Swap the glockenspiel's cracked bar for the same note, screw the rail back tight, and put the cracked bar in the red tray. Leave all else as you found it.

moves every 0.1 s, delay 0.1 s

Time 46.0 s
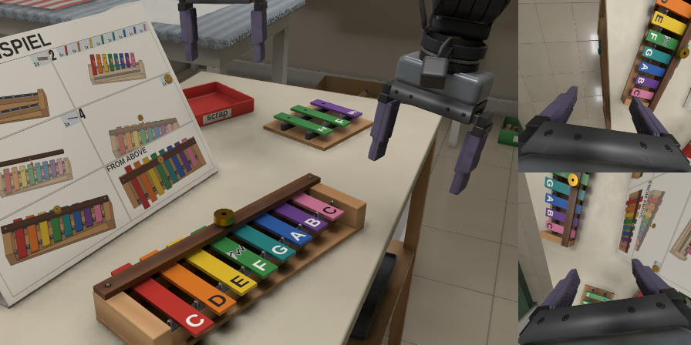C528 R492571468505600492403507524094e433480515 L551586407487599498422491561094e624482400

hold
B500503499
B500510495
B500519490
B501529485
B502538480
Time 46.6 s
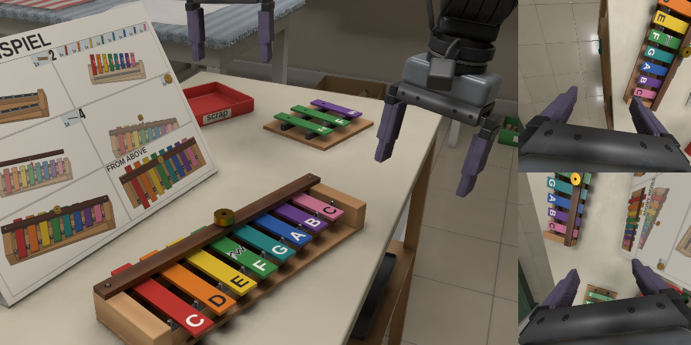C528 R496571467505600491404507526094e437480516 L554586406487599499423491563094e626482398

B502546476
B502552472
B502558469
B503563467
B503566465
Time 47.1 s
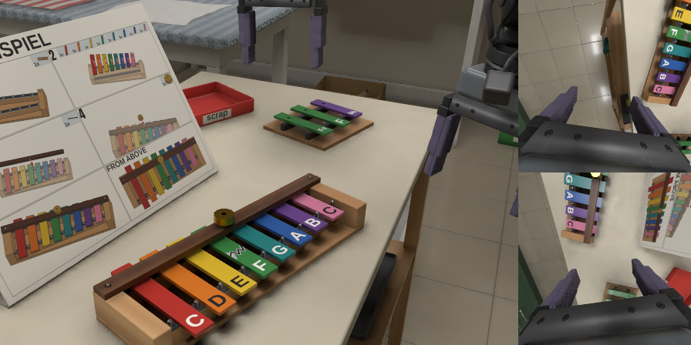C528 R516571463504600491407507536094e460480517 L567586395487599500430491571094e637482381

B503567464
B503567464
B504566465
B503564466
B503561468
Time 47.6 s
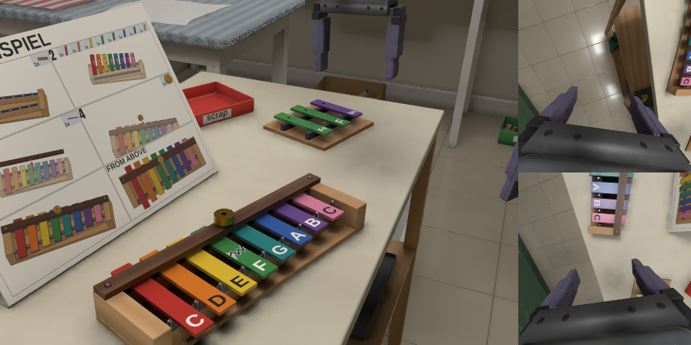C528 R544571452503599490413507549094e499480514 L584586378487599502441491580094e652482352

B502556471
B502549474
B502541478
B501533482
B500525487
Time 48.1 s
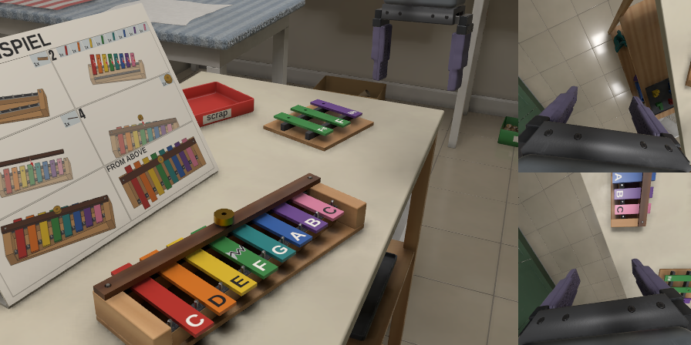C528 R560571443502600490418507557094e521480509 L593586366487599503449491585094e659482333

B500516492
hold
hold
hold
hold
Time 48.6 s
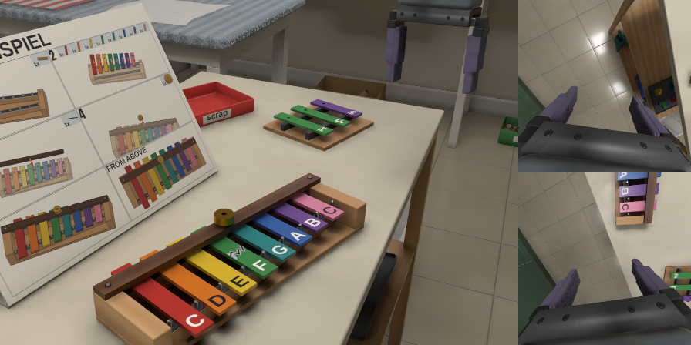C528 R562571442501600490419507558094e525480508 L594586365487599503450491586094e660482330

hold
hold
hold
R499500499499504500460 L499499500499500502500
R497501498498509501460 L499498499497500504500
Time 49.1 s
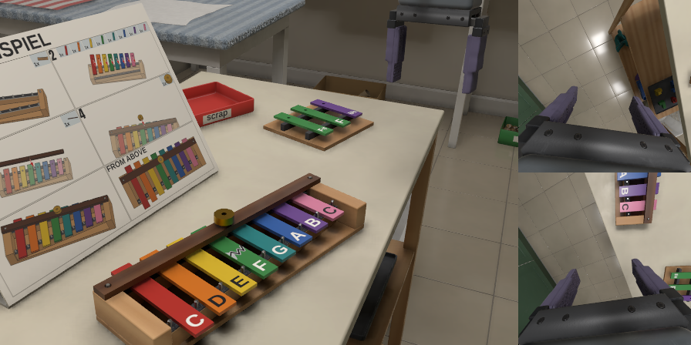C528 R562571442501599490420507560094e525480509 L594586364486599503450491586094e660482330

R493502497497516502460 L498498497493500508500
R490503496496524502460 L496497497491500512500
R487504494493533502467 L496498497490500513500
R484505492490540502500 L497499497490500513500
R481505491487546501500e502505509 L497499498493499510500
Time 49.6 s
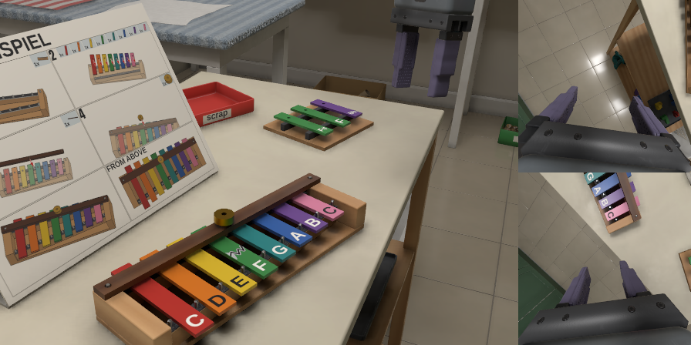C528 R556573439490598481460513591044e526483512 L593584363466593487452494587094e666483328

R479505490484549499500e504506511 L499499498496499506500
R478505490482550497500e504508514 L499499499498500503500
R480505491480550495500e505510514
R480505490479549494500e504511514
R480505490478548492500e504510514
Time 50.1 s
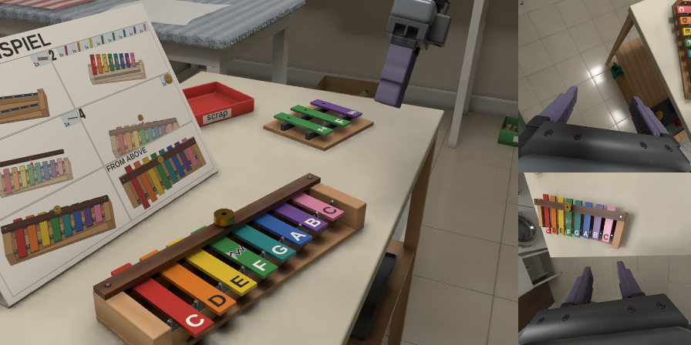C528 R545576434471590467548543576044e528487518 L592584362461591484451495587094e667484328

R480505491477547489500e506509515
R480505492476545487500e506507516
R481505491476544486500e504507512
R481505491476543485500e505509509
R481505491475543483500e505508507
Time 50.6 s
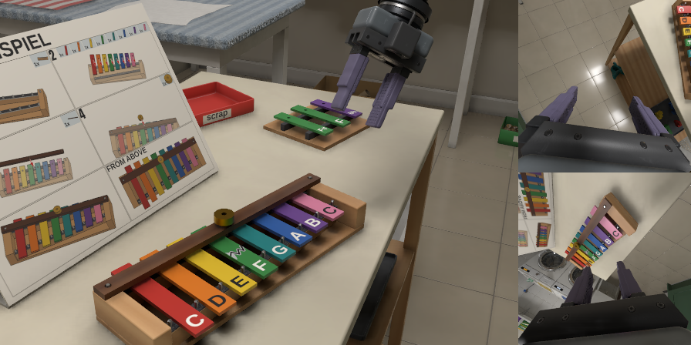C528 R534579429459582460591540489044e531492524 L592584362461591484451495587094e667484328

R481506492475542482500e503506505
R482506492476542480500
R482506491476542479500
R482506492477541478500
R482506493478541477500
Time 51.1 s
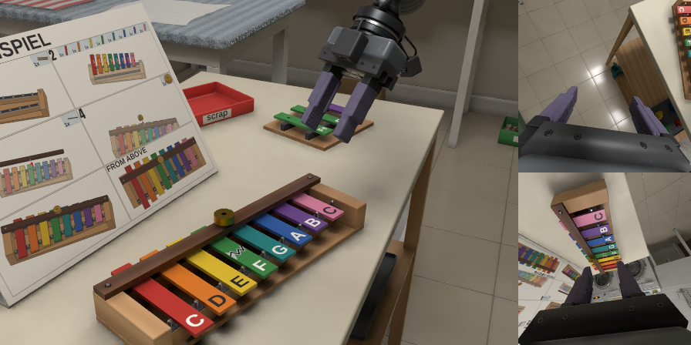C528 R523582425455579458555487418044e532497525 L592584362461591484451495587094e667484328

R482506493480542476500e499507492
R484507493482540477500e499507490
R488504494487529484500e499505493
R494503498493517490500e501506497
R496502498496511493500e505514500
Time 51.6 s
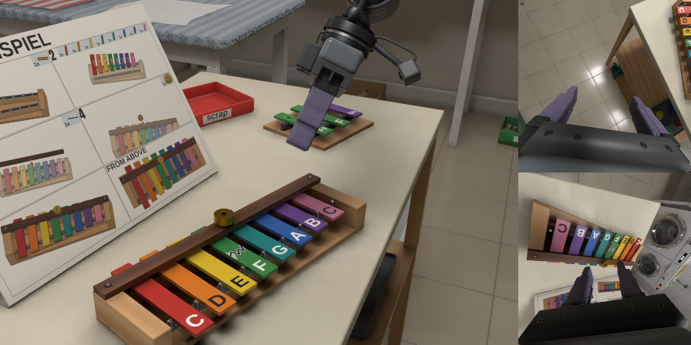C528 R516585422458582461490454412044e532500521 L592584362461591484451495587094e667484328

R497502497496510494500e512527505
R497502497496511494500e519537507
R496502499496511494500e522539506
R495501499496511495500e523537503
R494501498496511494500e525538499
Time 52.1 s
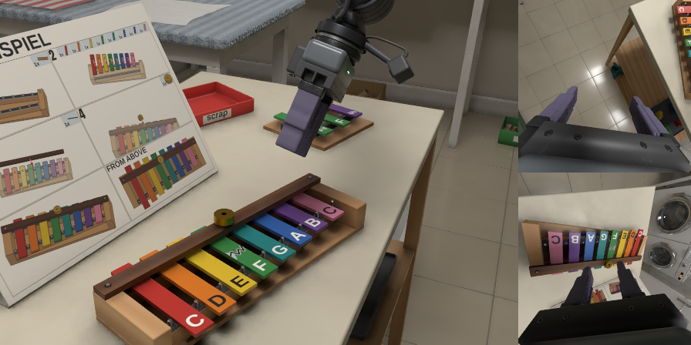C528 R514586421460584463470450419044e539514524 L592584362461591484451495587094e667484328

R493501496495514493500e533546491
R492502496495518491500e541553482
R492503497495520490500e544551473
R492502497495520490500e543543466
R491502497495522489500e543537457
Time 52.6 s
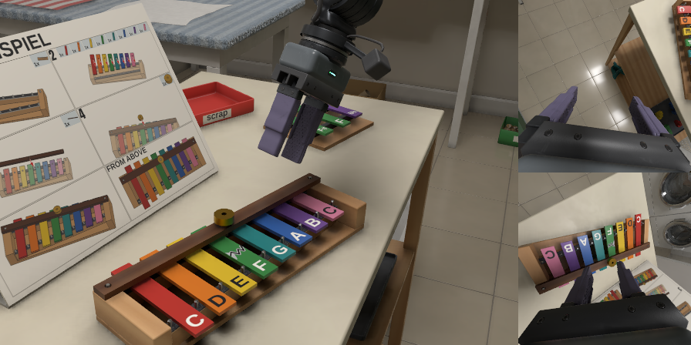C528 R510588420465588467436452441044e563544513 L592584362461591484451495587094e667484328

R489503496494527487500e544531445
R488504495494531485500e540522440
R487504494495535484500e531511441
R485504493496542482500e520502448
R484505493497548481500e509496460
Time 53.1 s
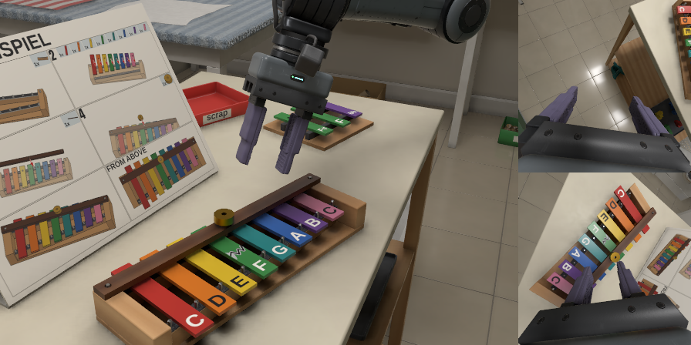C528 R504592418475594477403474497044e582554482 L592584362461591484451495587094e667484328

R483506493499550481500e496493473
R483508494501549483500
R484509494503546486500
R485510494505542489500
R487510495505536492500
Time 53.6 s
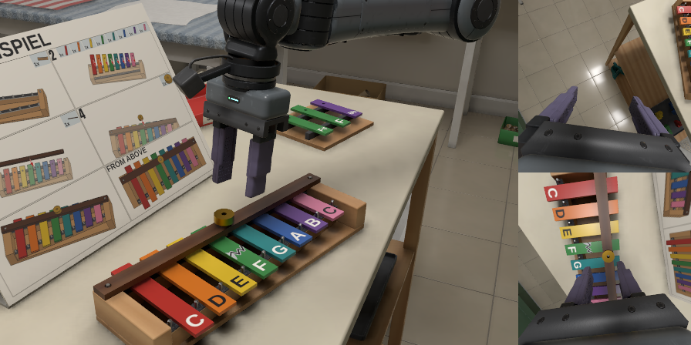C528 R497598415495600494433501574044e575548470 L592584362461591484451495587094e667484328

R488508496505528495500
R492505498504518497500
R495503499502510499500
R498502500501505500500
hold
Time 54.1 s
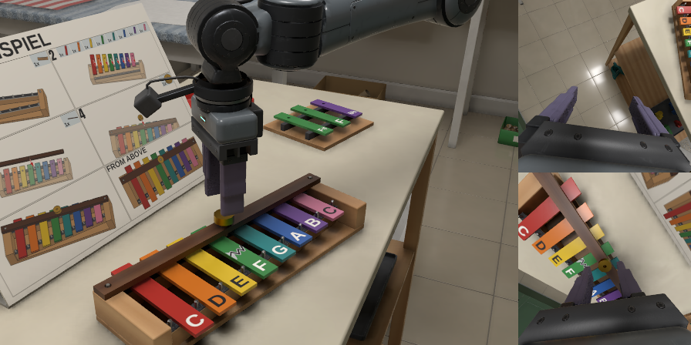C528 R494602415500600500460500591044e568542465 L592584362461591484451495587094e667484328

hold
hold
hold
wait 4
R500504500
R500508500500499500500
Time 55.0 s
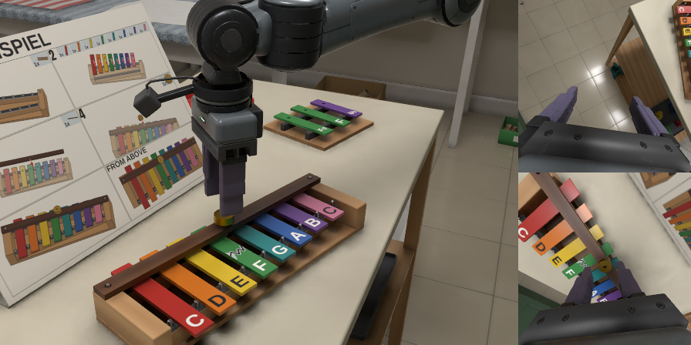C528 R494602415500600500460500592044e568542465 L592584362461591484451495587094e667484328

R501511500
R501511500e501497494
R500510500
R500507500
R500504501
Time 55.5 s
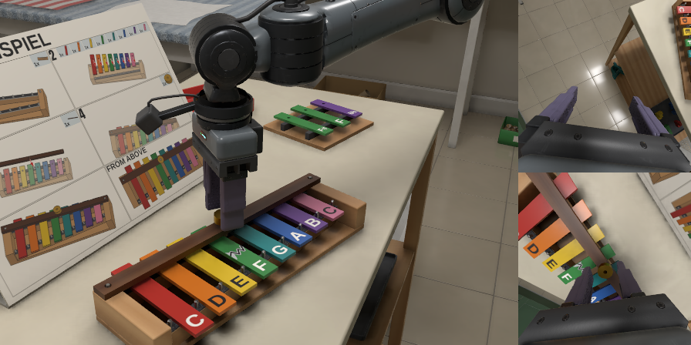C528 R494608414500600500459500591044e568541462 L592584362461591484451495587094e667484328

hold
hold
R499500500500500500460
R500500500500500500460
R500500500500500500460
hold
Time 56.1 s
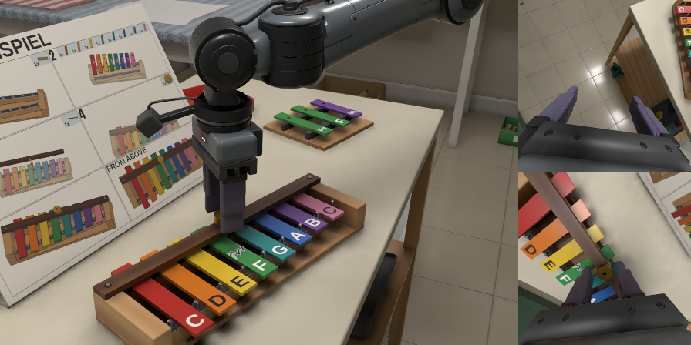C528 R494608415500600500459500591044e568541462 L592584362461591484451495587094e667484328

hold
R500499500500500500467
hold
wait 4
R500499500500478500500e500499498
R500499500500455500500
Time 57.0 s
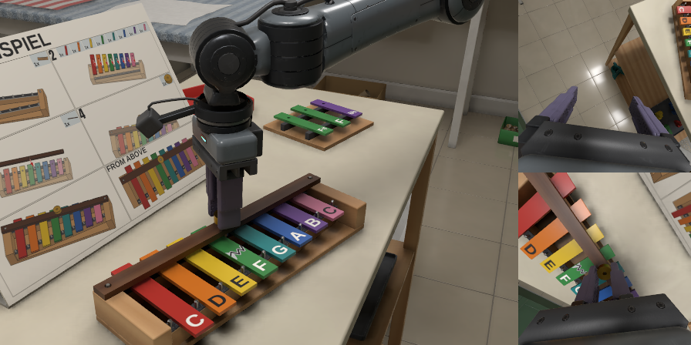C528 R494608415500600500455500589024e568541462 L592584362461591484451495587094e667484328

R500499500500448500500
R500499500500447500500
R499499500500447500500
R499499500500447500500
R499500500500447500500
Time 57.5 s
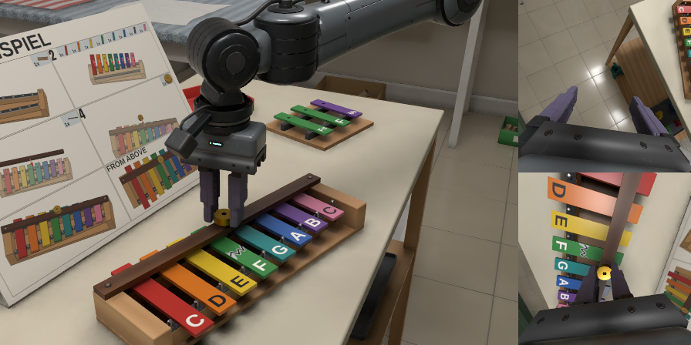C528 R494608415500600500402500521024e568542465 L592584362461591484451495587094e667484328

R500500500500446500500
R500500500500446500500
R499500500500447501500
R499500500500447501500
R499500500500447501500
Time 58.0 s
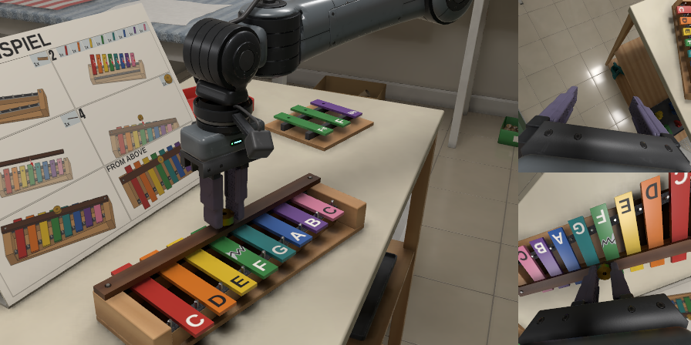C528 R494608415500600500438500422024e565542468 L592584362461591484451495587094e667484328

R499500500500447501500e485492504
R499500500500447501500
R499500500500447501500
R499500500501447501500
R499500500501447501500
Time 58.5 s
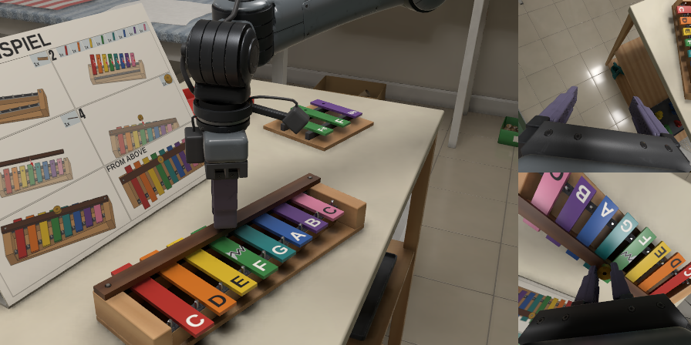C528 R494608415500600500523500403024e558538470 L592584362461591484451495587094e667484328

R499500500500447500500
R499500500500447500500
R499500500500447501500
R499500500500447501500
R499500500501447501500
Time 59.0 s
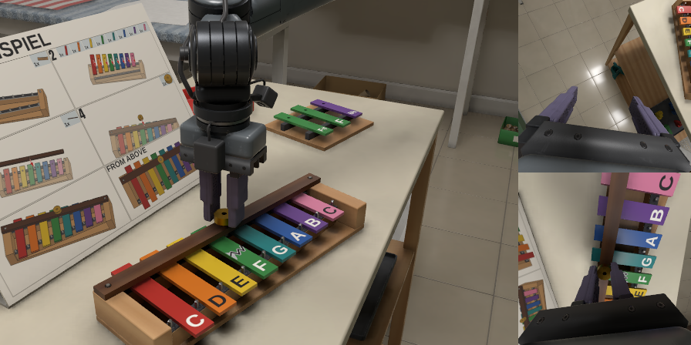C528 R494608415500600500597500477024e548528471 L592584362461591484451495587094e667484328

R499500500501447501500
R499500500500447501500
R500501500500447500500
R500501500500447500500
R500501500500447500500
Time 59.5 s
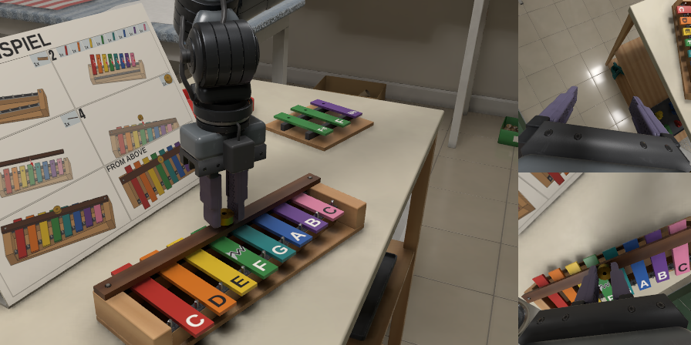C528 R494608415500600500578500563024e544523470 L592584362461591484451495587094e667484328

R500501501500447501500
R500501501500447501500
R500501501500446500500
R500501500500447500500
R500501501500447500500
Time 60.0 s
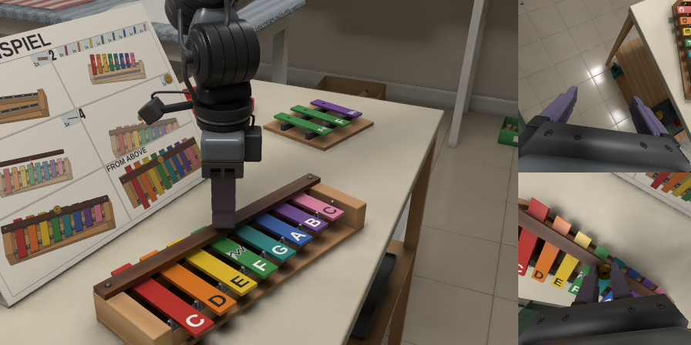C528 R494608414500600500477500597024e541517468 L592584362461591484451495587094e667484328

R500501501500447500500
R500501501500451501510
R500501501500469501500
hold
R500501501501499500500
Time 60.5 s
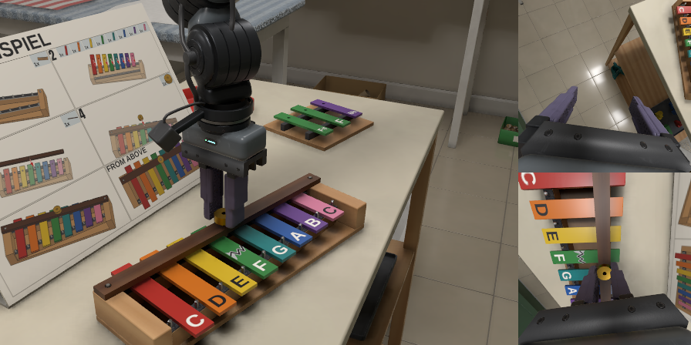C528 R494608414500600499416500554024e540515468 L592584362461591484451495587094e667484328

hold
hold
R499499499500504500500
R499500500500523500500
R500500499500544500500
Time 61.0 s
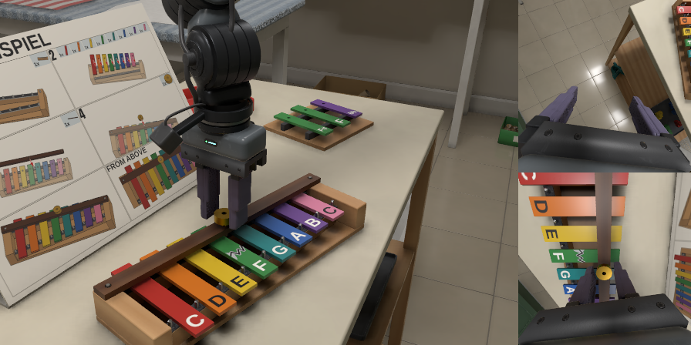C528 R494608415500600500419500559034e540515467 L592584362461591484451495587094e667484328

R501500500500553500500
R500500500500555501500e504511506
R499500500500555501500
R500501500500554500500
R500500499499555500500
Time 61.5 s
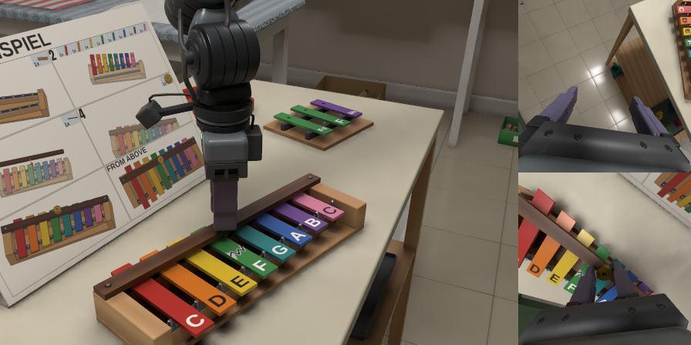C528 R494608415500600500507500600034e542519469 L592584362461591484451495587094e667484328

R501500500500555500500
R500500501500555500500
R500500500500555500500
R500500500500554500500e509513503
R500501500500554500500
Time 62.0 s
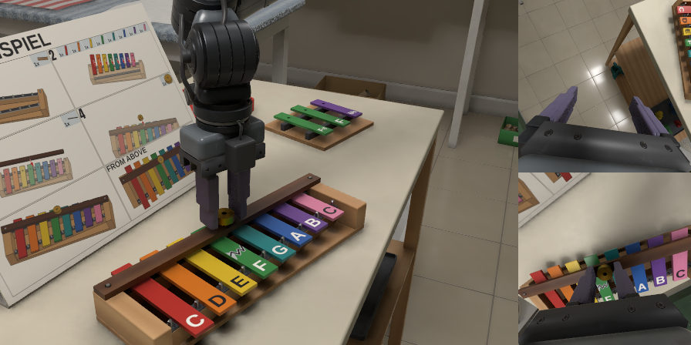C528 R494608415500600500590500544034e545524470 L592584362461591484451495587094e667484328

R501501500500555500500
R500500500500554500500
R500500499500554501500
R500500500500555501500
R500500500499555500500
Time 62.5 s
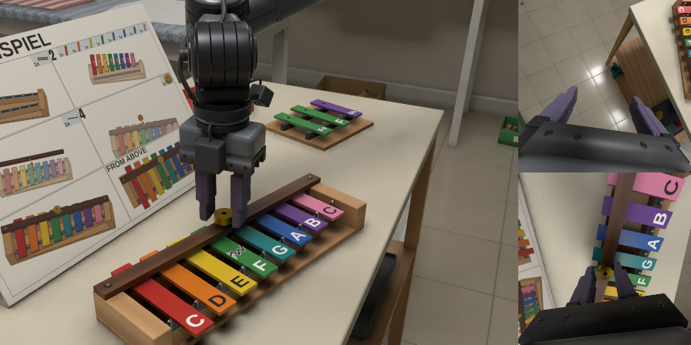C528 R494608415500600500584500445034e552532470 L592584362461591484451495587094e667484328

R500500500499554500500
R500500500500554500500
R500500500500555500500
R500500500500554500500
R500500499500554501500
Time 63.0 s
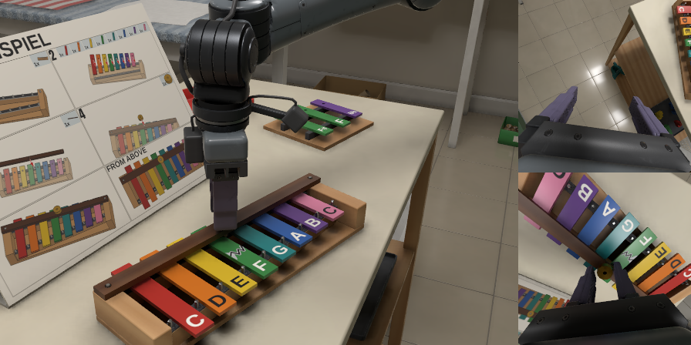C528 R494608415501600500494500400034e561539469 L592584362461591484451495587094e667484328

R500500499500554501500
R500500500500554500500
R500501500500554500500
R500500500500554501500
R500499500500554501500
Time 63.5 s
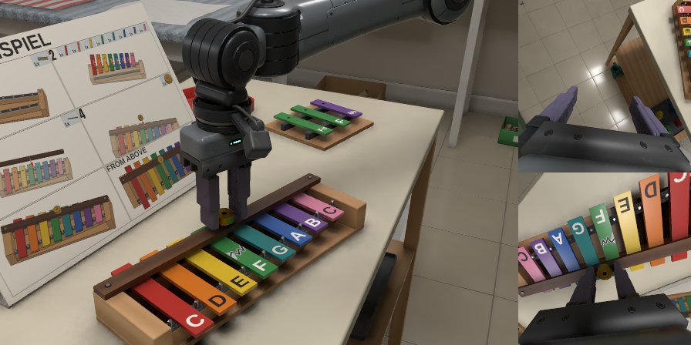C528 R494608415500600500411500454034e567543467 L592584362461591484451495587094e667484328

R500500500500554500500
R499500500500554500500
R500500499500551500466
R500500499501533500500
R500500500501514500500
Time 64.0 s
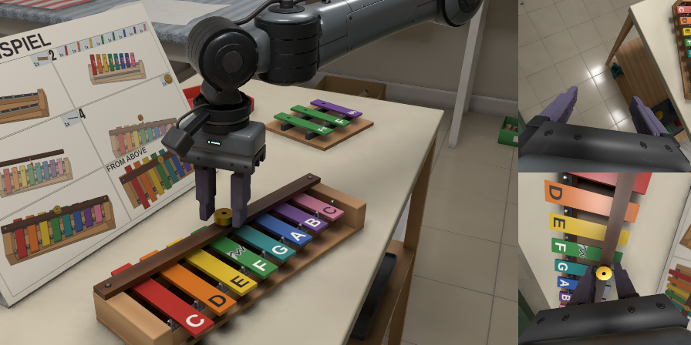C528 R494608414500600499412501548034e568542463 L592584362461591484451495587094e667484328

hold
hold
hold
hold
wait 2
R500500501500477500500
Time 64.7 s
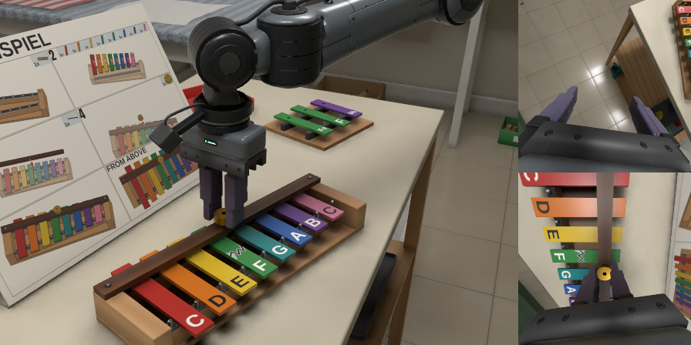C528 R494608415500600500416500554024e568541463 L592584362461591484451495587094e667484328

R500500500500453500500
R500500501500445500500
R500500501500445500500e495501511
R499500501500445500500
R499500501500444501500
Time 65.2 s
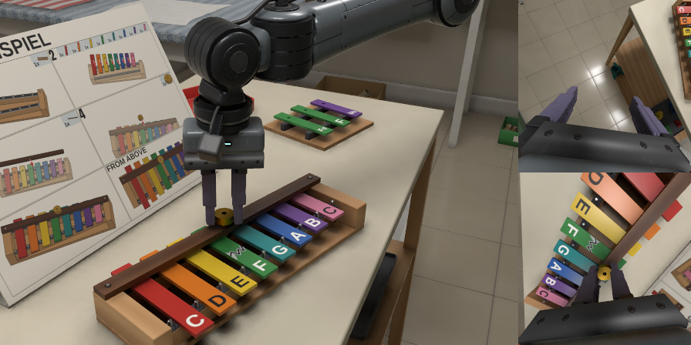C528 R494608415500600500404500471024e567542468 L592584362461591484451495587094e667483328

R499500500500444501500
R499501500500444501500
R499501500500444501500
R499501500500445501500
R499501500500444501500
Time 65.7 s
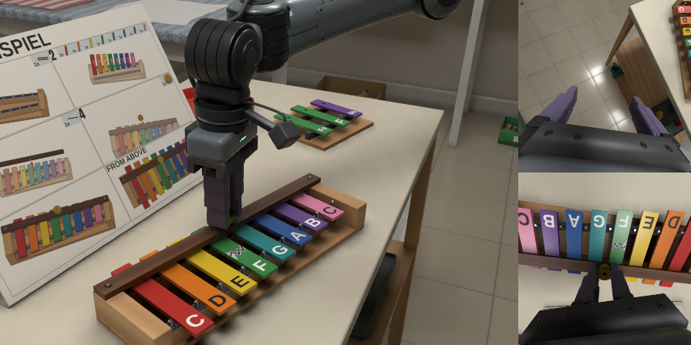C528 R494608415501600500477500403024e561540469 L592584362461591484451495587094e667484328

R499501500500444501500e481487503
R499501500500444501500
R499501500500444501500
R499501500500445501500
R499501500500445501500
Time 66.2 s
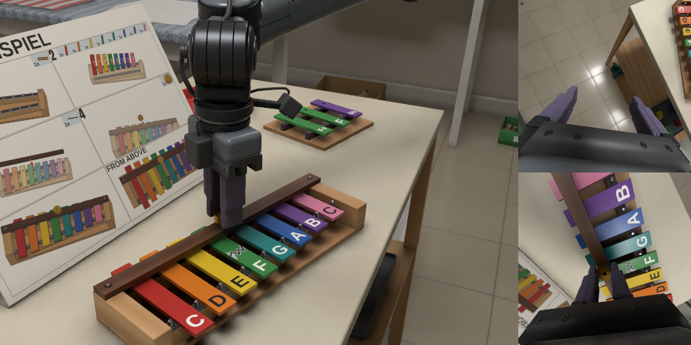C528 R494608415500600500573499432024e552532471 L592584362461591484451495587094e667484328

R499501500500444501500
R499501500500444501500
R499501500500444501500
R499501500500444501500
R500501500500445501500
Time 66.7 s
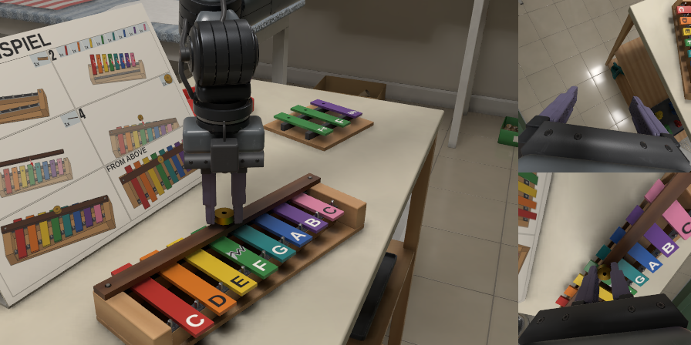C528 R494608415500600500598500519024e546525470 L592584362461591484451495587094e667484328

R500501500500445501500
R500501500500444501500
R500501500500445501500
R500501500500445501500
R500501500500445501500
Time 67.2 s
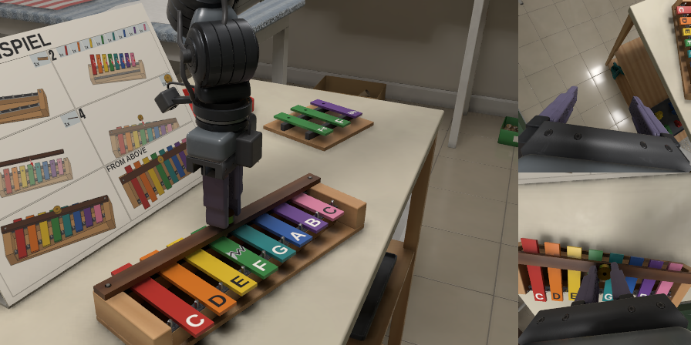C528 R494607415500600500533500595024e542519469 L592584362461591484451495587094e667484328

R500502500500445501500
R500502501501445501500
R500502501500445500500
R500502501500449500510
R500502501501468501500
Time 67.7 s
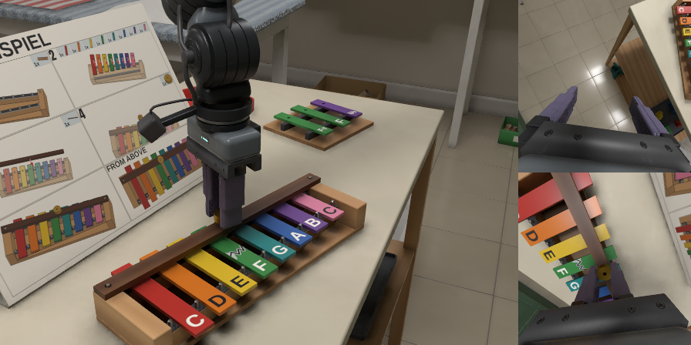C528 R494607414500600500427501569024e540514467 L592584362461591484451495587094e667484328

hold
R500501500500498500500
R500499499499504500500
R499499499499524500500
R500500500500544500500
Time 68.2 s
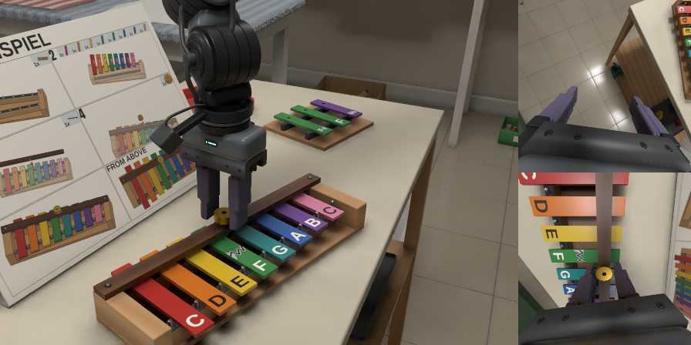C528 R494608415500600500420500559034e540515468 L592584362461591484451495587094e667484328

R501500500500553500500e504509502
R500500500500555500500
R499500500500555500500
R500500500500555500500
R501500500500554500500
